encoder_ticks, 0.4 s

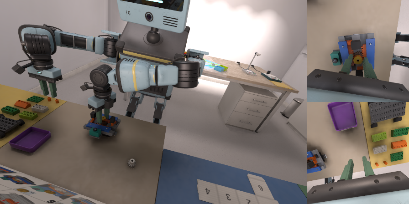R joints 133 73 -91 117 95 -95 44, 454 -370 142, 1 0 -100, 0 -100 0, 28. L joints 135 -8 -103 82 -78 77 158, 454 -121 80, 0 -1 -100, -95 32 0, 31. Torso joints 273. Base. Camera 923 126 514, -85 -7 -52, -18 97 17
3562,2877,1017,3376,3127,971,2550,28,3581,1962,874,2978,1157,2924,3850,31,273,0,0,2048

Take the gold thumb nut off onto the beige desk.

3562,2877,1017,3376,3127,971,2550,28,3554,1966,904,2975,1127,2955,3313,31,273,0,0,2048
